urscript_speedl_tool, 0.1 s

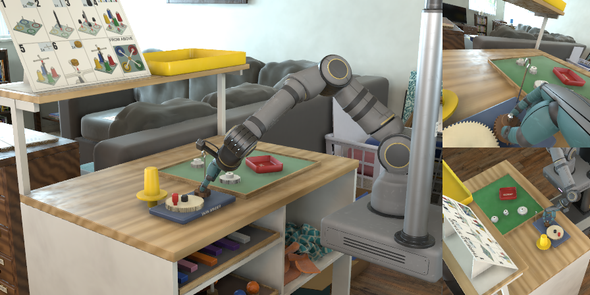R -48 482 1398, -52 85 8, 16 0 99, 9, tips 13 24 104, 14 54 105, 5 37 55. Camera 533, 0 26 97, 100 1 0

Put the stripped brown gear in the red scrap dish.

speedl(in_tool([0.057, -0.001, -0.090, 0.00, 0.00, 0.00]), a=5)
rq_move(255)
set_thumb([0.000, 0.000, 0.000])
set_index([0.000, 0.000, 0.000])
set_middle([0.000, 0.000, 0.000])
